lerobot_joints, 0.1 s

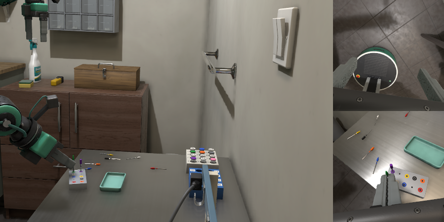R joints 94 121 -114 115 86 -25 -9, 384 -649 43, 74 0 -68, 0 -100 0, 1. L joints 103 6 -78 78 -80 106 -105, 574 -71 306, 0 0 -100, 0 -100 0, 110. Torso joints 582. Camera -43 -1442 392, 67 71 -23, 73 -68 4
{"right_j1.pos": 93.7, "right_j2.pos": 121.2, "right_j3.pos": -113.7, "right_j4.pos": 115.0, "right_j5.pos": 86.3, "right_j6.pos": -24.9, "right_j7.pos": -9.2, "right_grip.pos": 1, "left_j1.pos": 102.6, "left_j2.pos": 5.6, "left_j3.pos": -77.6, "left_j4.pos": 77.8, "left_j5.pos": -80.3, "left_j6.pos": 105.7, "left_j7.pos": -105.1, "left_grip.pos": 100, "t1.pos": 581.7}

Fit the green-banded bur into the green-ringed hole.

{"right_j1.pos": 93.7, "right_j2.pos": 121.1, "right_j3.pos": -114.0, "right_j4.pos": 114.9, "right_j5.pos": 86.1, "right_j6.pos": -24.7, "right_j7.pos": -9.1, "right_grip.pos": 0, "left_j1.pos": 102.6, "left_j2.pos": 5.5, "left_j3.pos": -77.7, "left_j4.pos": 77.8, "left_j5.pos": -80.3, "left_j6.pos": 105.6, "left_j7.pos": -105.1, "left_grip.pos": 100, "t1.pos": 581.7}
